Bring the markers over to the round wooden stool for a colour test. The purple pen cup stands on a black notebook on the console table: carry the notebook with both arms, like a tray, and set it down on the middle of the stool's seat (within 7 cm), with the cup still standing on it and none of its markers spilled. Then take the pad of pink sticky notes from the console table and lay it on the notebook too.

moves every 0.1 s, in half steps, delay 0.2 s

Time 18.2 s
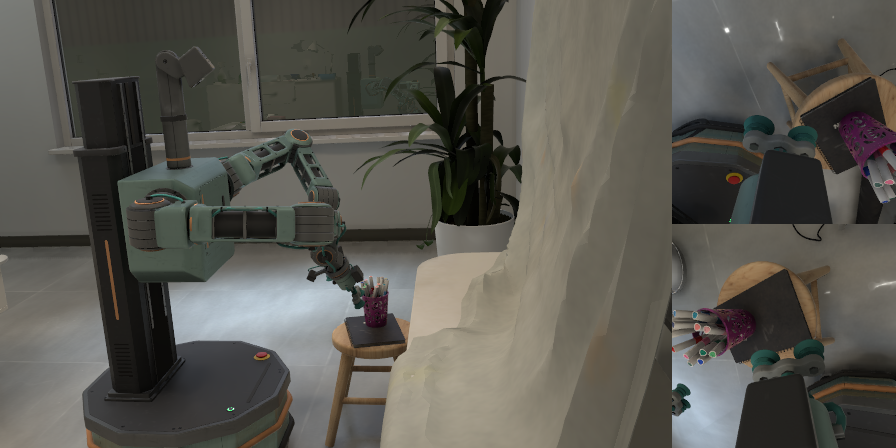C514 R505667699548584527496533406040e479594620 L488676770519598505576488437040e460577818

R508414436513518487500
R510416435509518491500e481450440
R512418431507516493500e479450444
R513422429503518494500 L500500500
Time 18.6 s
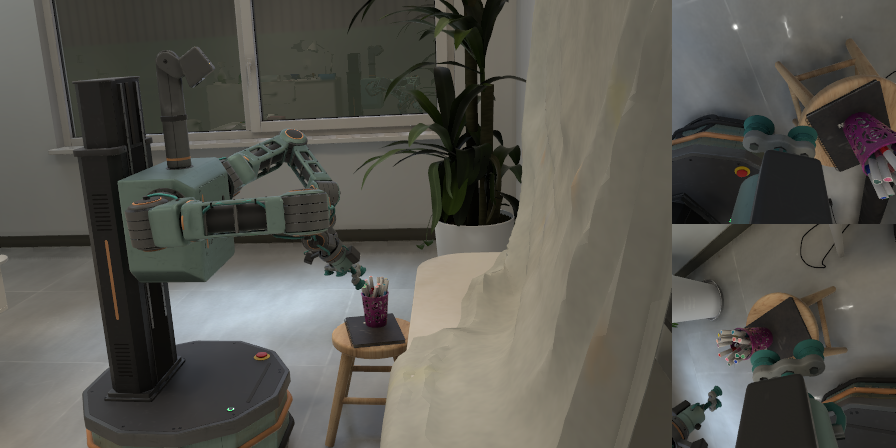C514 R506647685561574529488545411040e477584604 L487674772515599505577491437040e456576821

R513424425498518498500e468418457
R515426421496518500500e461412462
R516432417494520499500e455408466
R516436415490520501500e450408473
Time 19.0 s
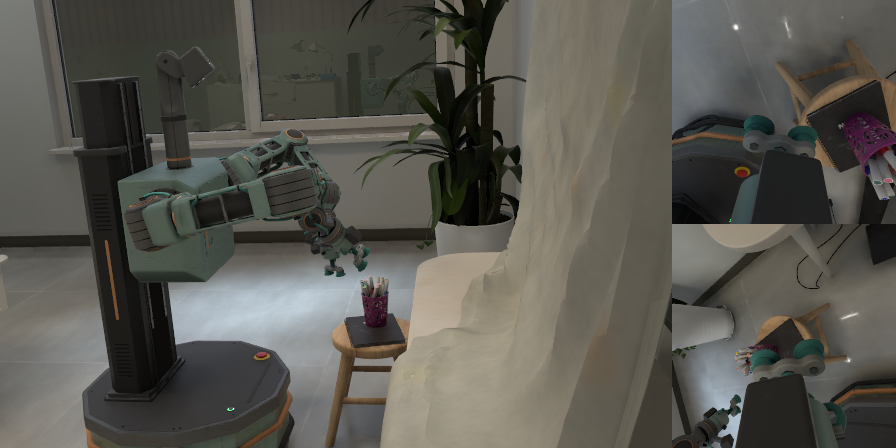C514 R509630669567571522479547414040e471570592 L487674772515599505577491437040e456576821

R518440411486520501500e448412481
R518446409484522502500e447416491
R521452406480522504500e448422501
R521460402476524504500e453432508
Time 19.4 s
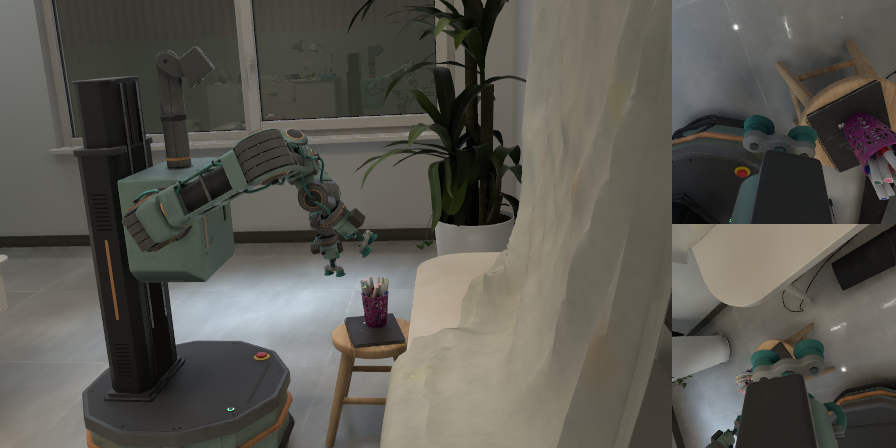C514 R513616650569572507466540415040e460551585 L487674772515599505577491437040e456576821

R519466399474524504500e460440518
R518472397473526506500e470452519
R516476395473528506500e477458526
R512482395474528504500e481460534
